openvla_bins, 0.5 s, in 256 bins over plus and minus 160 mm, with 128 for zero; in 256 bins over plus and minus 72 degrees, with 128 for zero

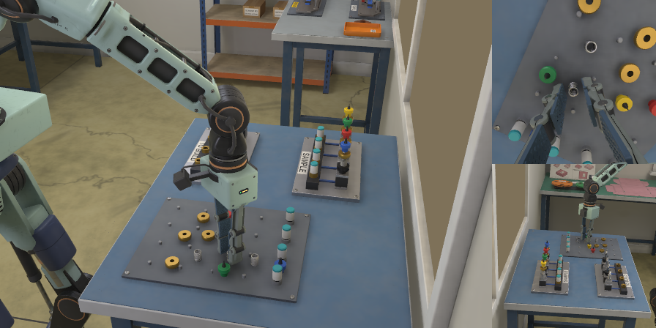R -30 155 1011, 0 86 51, -55 -43 72, 26. Base. Camera 673, 0 -86 -51

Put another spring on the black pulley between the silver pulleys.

128 128 128 128 128 128 18 128 128 128
